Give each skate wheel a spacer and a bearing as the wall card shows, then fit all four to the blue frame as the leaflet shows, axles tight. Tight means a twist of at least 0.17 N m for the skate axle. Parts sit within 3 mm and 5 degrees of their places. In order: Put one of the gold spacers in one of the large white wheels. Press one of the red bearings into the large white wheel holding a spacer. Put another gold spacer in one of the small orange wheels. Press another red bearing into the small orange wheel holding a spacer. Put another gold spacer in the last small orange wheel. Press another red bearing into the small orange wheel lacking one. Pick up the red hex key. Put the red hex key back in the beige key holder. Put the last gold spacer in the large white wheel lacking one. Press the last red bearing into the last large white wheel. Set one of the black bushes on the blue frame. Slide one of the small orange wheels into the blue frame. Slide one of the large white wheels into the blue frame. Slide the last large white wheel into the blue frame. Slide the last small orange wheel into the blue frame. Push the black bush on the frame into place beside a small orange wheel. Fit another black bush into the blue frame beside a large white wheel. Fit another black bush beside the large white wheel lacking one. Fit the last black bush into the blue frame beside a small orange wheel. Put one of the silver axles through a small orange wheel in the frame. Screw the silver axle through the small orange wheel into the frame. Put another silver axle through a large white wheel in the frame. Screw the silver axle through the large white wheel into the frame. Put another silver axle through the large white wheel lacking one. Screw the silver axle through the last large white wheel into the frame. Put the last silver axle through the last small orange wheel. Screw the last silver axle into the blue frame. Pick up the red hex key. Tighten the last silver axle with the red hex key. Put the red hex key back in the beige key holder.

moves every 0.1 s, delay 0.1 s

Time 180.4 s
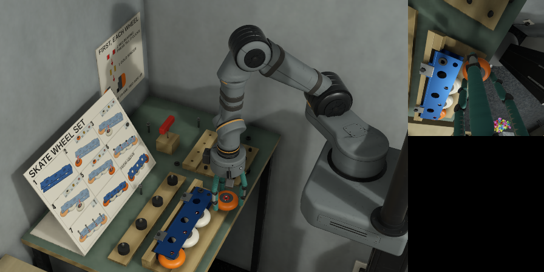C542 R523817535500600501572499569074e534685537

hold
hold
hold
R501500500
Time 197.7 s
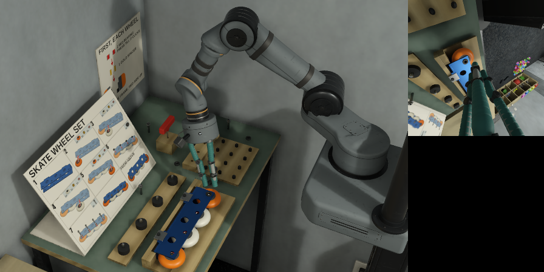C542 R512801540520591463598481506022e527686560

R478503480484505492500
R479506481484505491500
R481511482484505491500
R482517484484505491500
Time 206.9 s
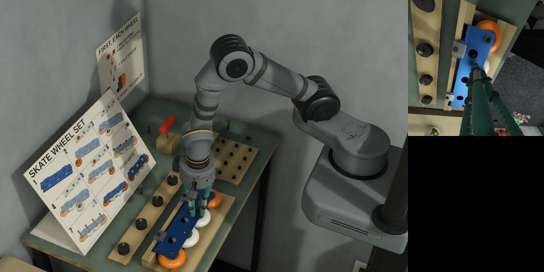C542 R501814522499600500582500557017e522685527

hold
R500502500
hold
hold
R500497501500501500503
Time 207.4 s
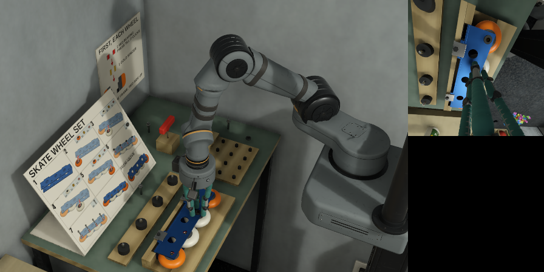C542 R501814522500600501582500557026e522685527

R500487502500502500500
R497483513500505500500
R492488530500511500500
R488496544500515499500
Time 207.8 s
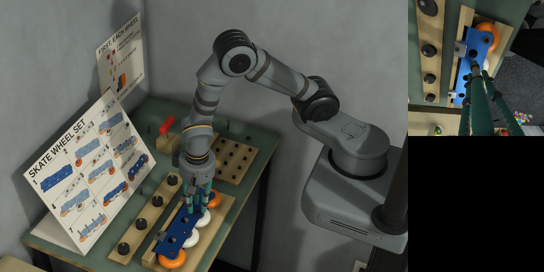C542 R501809524499600501584500554029e524681529

R486501550500515499500
R485503550500515500500
R486503549500515501500
R487504549501515500500
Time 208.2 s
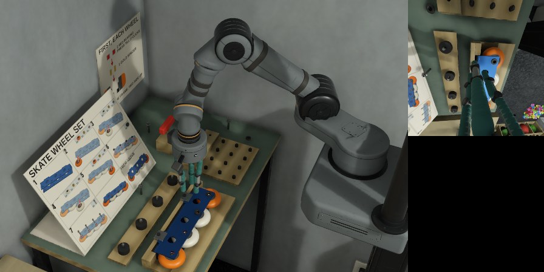C542 R495809545500600500594500534029e523683544

R486504550501516500500
R485505550501516501500
R486507549501515501500
R487511544501515500500
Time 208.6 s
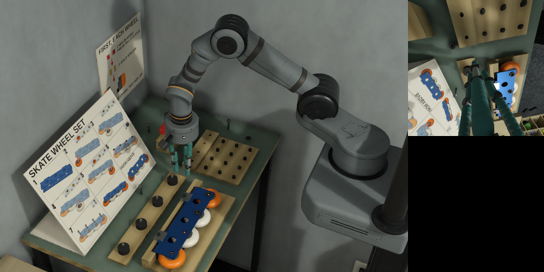C542 R489810566501600500599499510029e522689558

R488517538501515500500
R491519527501515501500
R495518514501515501500
R498513505501512501500
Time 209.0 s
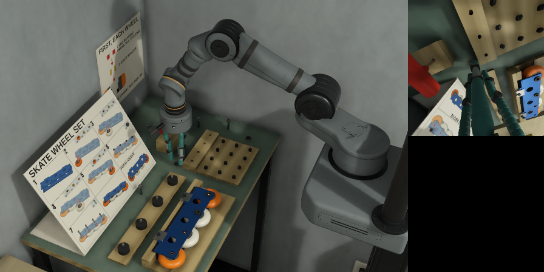C542 R484817583501600500599499488029e520699568

hold
hold
hold
hold
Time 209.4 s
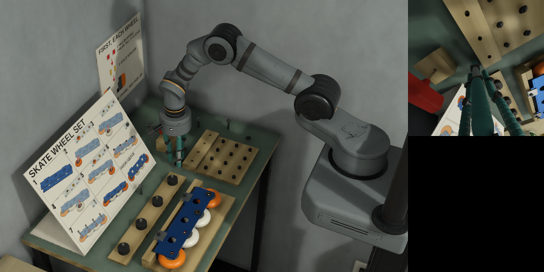C542 R484820584500600500597500477029e519701569

R500504501
R499508501
R499509501
R499507500
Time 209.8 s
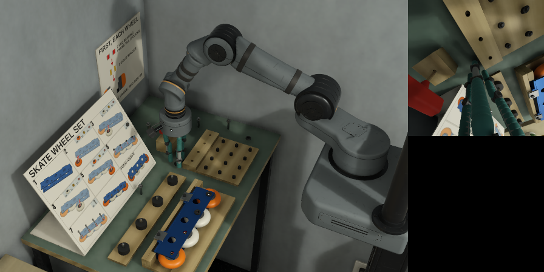C542 R484822584500600500597500477029e518703570

R500504500
R501502500
hold
R500501500
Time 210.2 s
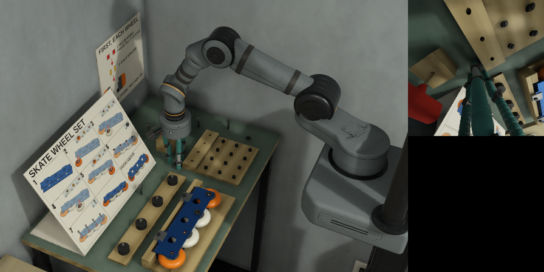C542 R484824584500600500597500477029e518704570

hold
R500500500500500500471
hold
hold
hold
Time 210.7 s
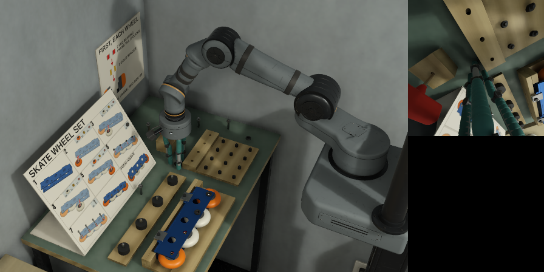C542 R484824585500600500597500477025e518704570

hold
hold
hold
hold
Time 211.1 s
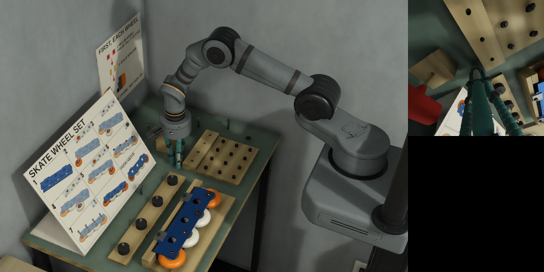C542 R484824585500600500597500477018e518704570

R500495499500498500500
R500486497500495500500
R501478489500492500500
R503474477500490500500
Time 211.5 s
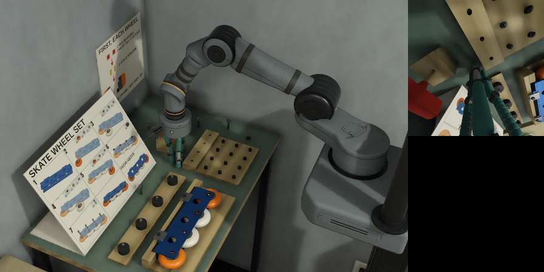C542 R484821584500600500598500481017e518702569

R505476465500489499500
R506482457500489499500
R506488453500489499500
R505492452499490499500
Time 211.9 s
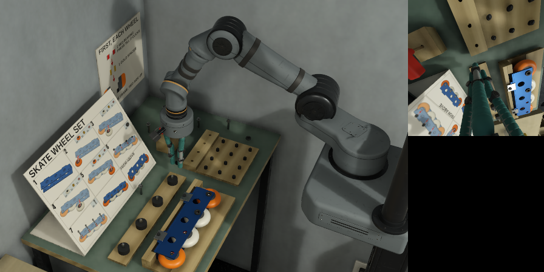C542 R486811570499600501600501496017e520691560

R505494452499490499500e501491471
R506496451499489499500
R507497452499489500500
R506498451499489500500
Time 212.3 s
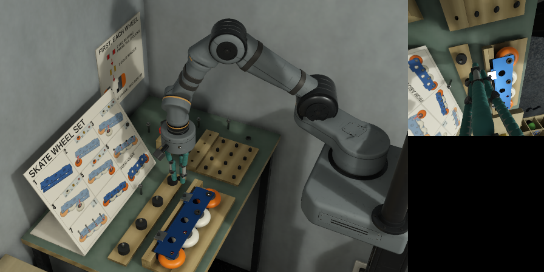C542 R488809549500600501599500513017e521686546

R505497451500489500500
R505497451500489499500
R505497451500489499500
R506498452499490500500
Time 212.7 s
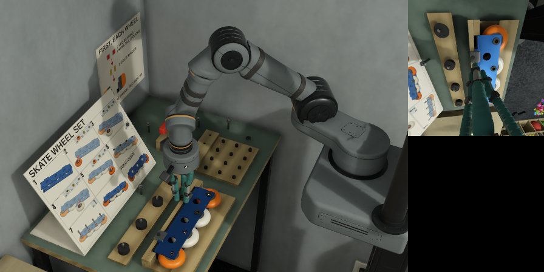C542 R490808531500600501596500527017e520683531

R506500455499490500500
R505504461500489500500
R503509471500489500500
R501512483499490500500
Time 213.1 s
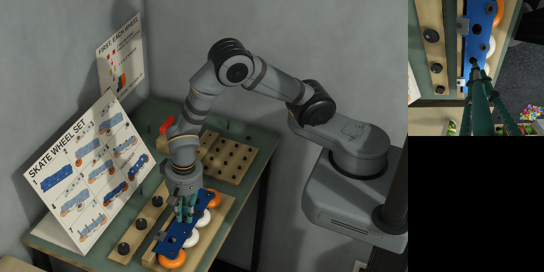C542 R493808509500600501590500544017e521683517

R500510493499493500500
R500505498
hold
hold
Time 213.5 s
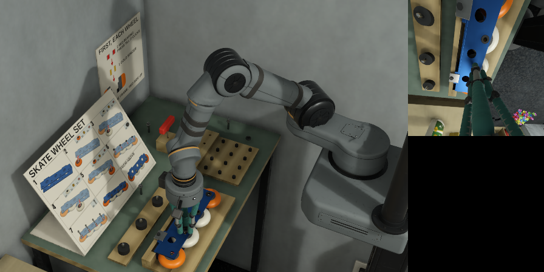C542 R493812504500600501585500553017e519686513

hold
R500502500
R500504500
R500504500
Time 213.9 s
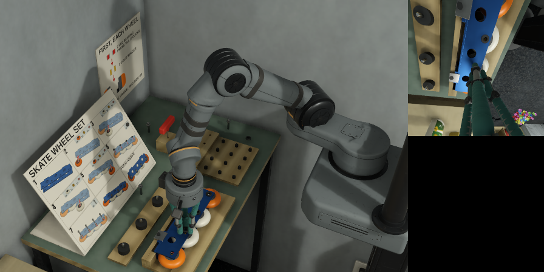C542 R493812504500600501585500553017e519686513

hold
R500501500
R500502500
R500502500
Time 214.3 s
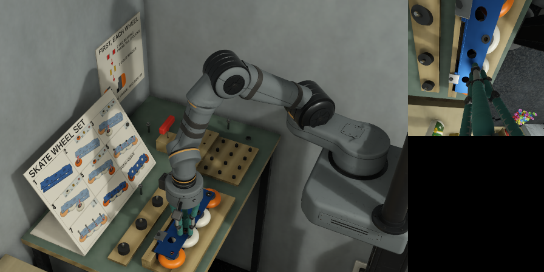C542 R493813504500600501585500553017e518687513

R500502500
hold
R500501500
hold
hold
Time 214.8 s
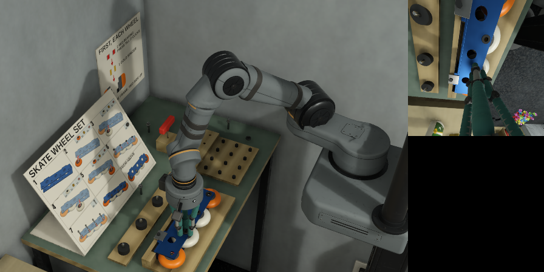C542 R493814504500600501585500553017e518687513

R500501500500500499510
R500501500500500500509
R500501500500500500500
hold
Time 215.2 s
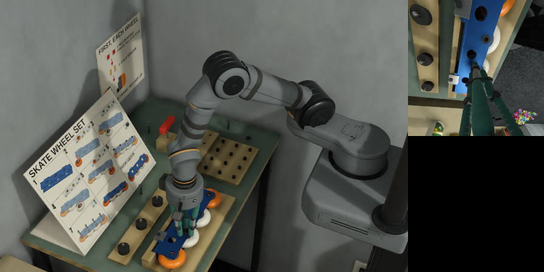C542 R493813504499600500585500553026e518687513

R500496500500500499503
R500486500
R504479510
R512480526
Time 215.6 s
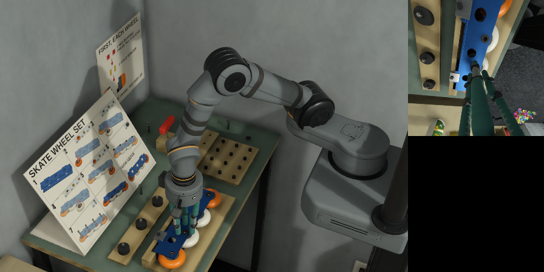C542 R493810504500600500585500553030e519685514

R519487540500499500500
R521497547
R522503549
R522505548
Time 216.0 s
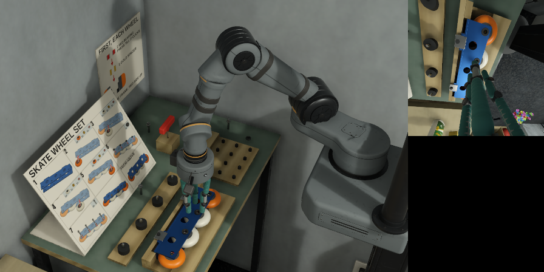C542 R501806522500600500584500554030e525679525

R522505548
R523505549500499500500
R523504549
R522504548
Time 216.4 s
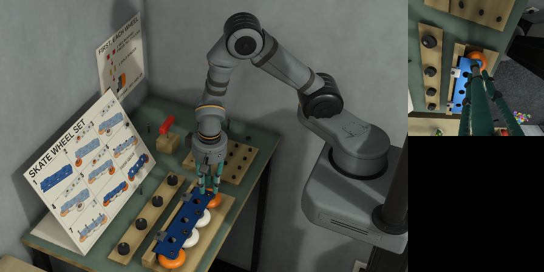C542 R511808543500600500584500554030e529678541

R522505548e515502538
R522505548e517504539
R522505548e517505539
R522504549500499500500e518504539
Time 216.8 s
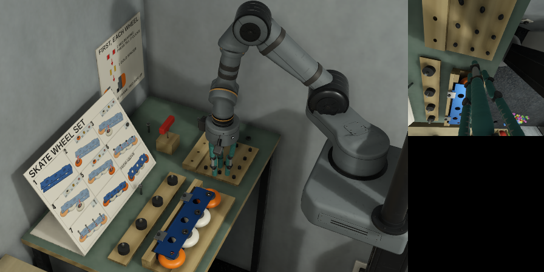C542 R521810564500600500584500554030e536679558

R522505549e520505539
R522505548
R522505548501499500500
R523505548
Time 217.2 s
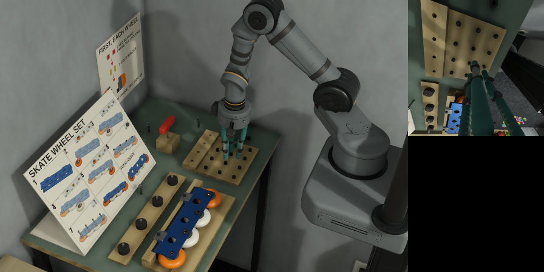C542 R530812585500600500583500555030e544681575

R522504549
R522505549
R521507546
R519510541501499500500
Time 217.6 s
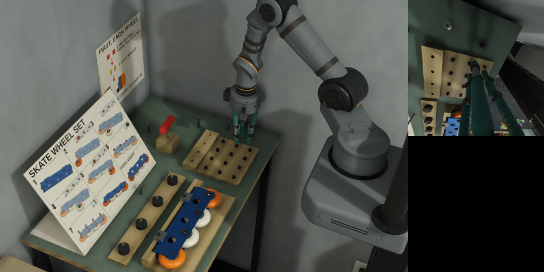C542 R540814606500600500583500556030e555685590

R514512531
R509514519
R504511509
R501505503
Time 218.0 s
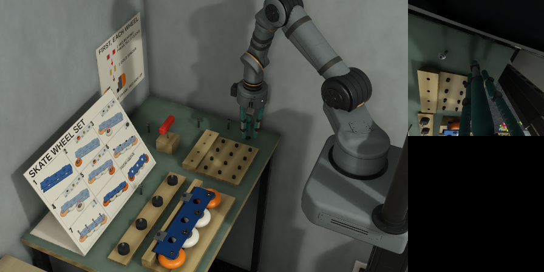C542 R546820618500600500582500557030e560691600

hold
hold
R499504500500499500500
R499508500
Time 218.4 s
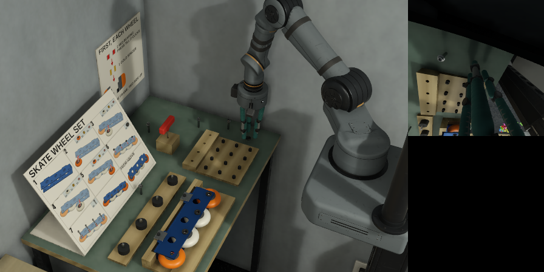C542 R546820618500600501582500557030e560692601

R500509501
R500507501
R500504500
R500502500
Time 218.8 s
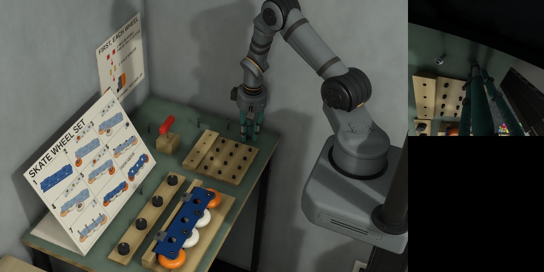C542 R546824618500600501582500557030e559695602

hold
hold
R500500500500500500470
hold
